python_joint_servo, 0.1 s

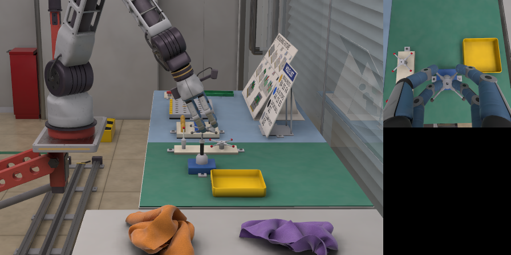R joints 48 21 109 33 36 18, 735 -372 1023, 44 -1 -90, 0 -100 1, 33, tips 19 -25 146, 18 24 146, -18 17 148, -18 -17 148. Torso joints 399. Camera 639 -2116 1534, 3 96 -29, 100 -3 1
arm.servo_j([0.830, 0.363, 1.909, 0.580, 0.626, 0.306])
arm.gripper.move(0.033)
arm.move_thumb(0.019, -0.025, 0.146)
arm.move_index(0.018, 0.024, 0.146)
arm.move_middle(-0.018, 0.017, 0.148)
arm.move_ring(-0.018, -0.017, 0.148)
torso.move(0.399)

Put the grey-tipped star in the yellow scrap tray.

arm.servo_j([0.842, 0.404, 1.808, 0.552, 0.675, 0.345])
arm.move_thumb(0.019, -0.024, 0.146)
arm.move_middle(-0.018, 0.008, 0.146)
arm.move_ring(-0.018, -0.009, 0.145)
